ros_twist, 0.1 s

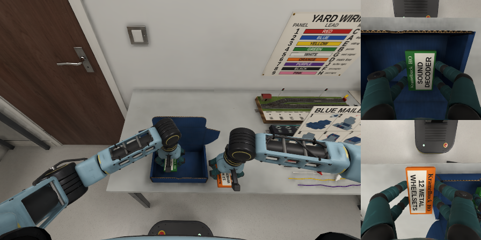R 326 -157 914, 0 0 -100, 0 100 0, 45, tips 19 -31 131, 19 30 131, -19 30 131, -19 -31 131. L 390 45 863, -1 1 -100, 0 100 1, 49, tips 19 32 131, 19 -33 131, -19 -33 131, -19 32 131. Base. Head 1 53. Camera 129 -1 1503, 60 1 -80, 1 -100 0

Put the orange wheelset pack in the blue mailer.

right_twist: {linear: {x: 0.000, y: 0.000, z: 0.000}, angular: {x: 0.00, y: 0.00, z: 0.00}}
right_gripper: {position: 0.030}
right_thumb: {thumb_x: 0.000, thumb_y: 0.000, thumb_z: 0.000}
right_index: {index_x: 0.000, index_y: 0.000, index_z: 0.000}
right_middle: {middle_x: 0.000, middle_y: 0.000, middle_z: 0.000}
right_ring: {ring_x: 0.000, ring_y: 0.000, ring_z: 0.000}
left_twist: {linear: {x: 0.000, y: 0.005, z: -0.076}, angular: {x: 0.00, y: 0.00, z: 0.00}}
left_gripper: {position: 0.034}
left_thumb: {thumb_x: 0.000, thumb_y: 0.000, thumb_z: 0.000}
left_index: {index_x: 0.000, index_y: 0.000, index_z: 0.000}
left_middle: {middle_x: 0.000, middle_y: 0.000, middle_z: 0.000}
left_ring: {ring_x: 0.000, ring_y: 0.000, ring_z: 0.000}
cmd_vel: {linear: {x: 0.000, y: 0.000}, angular: {z: 0.00}}
head: {pan: 0.00, tilt: 0.00}
